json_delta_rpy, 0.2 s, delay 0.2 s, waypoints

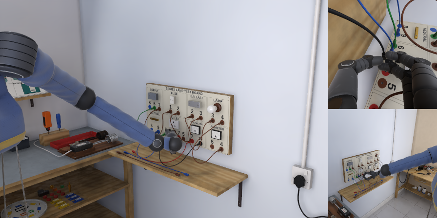R 976 -492 918, 89 36 -28, 21 22 95, 0, tips 0 -9 160, 15 16 162, -15 0 158. Base. Camera -832 -1059 1577, 92 31 -24, 32 -95 -1

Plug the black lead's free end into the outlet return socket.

{"arm": {"position": {"x": 2.0, "y": 0.5, "z": 2.9}, "rotation": {"roll": 7.7, "pitch": -3.6, "yaw": -0.7}, "thumb": {"thumb_x": 0.0, "thumb_y": 18.8, "thumb_z": -14.0}, "index": {"index_x": 0.0, "index_y": -20.1, "index_z": -11.1}, "middle": {"middle_x": 0.0, "middle_y": -9.6, "middle_z": -7.0}}}
